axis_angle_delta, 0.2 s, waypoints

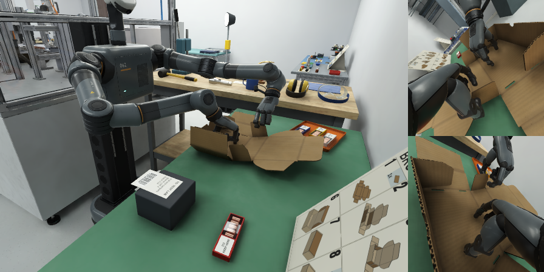R 611 -13 838, 0 1 -100, 80 60 0, 45, tips 17 5 123, 27 89 124, 6 44 75, -13 40 67. L 718 121 882, 9 -10 -99, 5 99 -9, 17, tips 17 -23 107, 26 -69 109, 6 -44 75, -13 -40 67. Base. Camera 908 -786 1275, -41 79 -44, 88 47 3

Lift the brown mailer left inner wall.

right position: 0.0 0.0 -0.9; rotation: 0.71 -0.68 -0.19 0.7; gripper: 3.0; thumb: 0.2 0.5 0.1; index: 0.0 -0.1 -0.1; middle: 0.0 0.0 0.0; ring: 0.0 0.0 0.0
left position: 0.1 0.0 -0.1; rotation: -0.04 1.00 0.00 0.1; gripper: 1.2; thumb: 0.0 -0.2 0.0; index: 0.0 0.5 0.0; middle: 0.0 0.0 0.0; ring: 0.0 0.0 0.0
base: 0.0 0.0 0.0
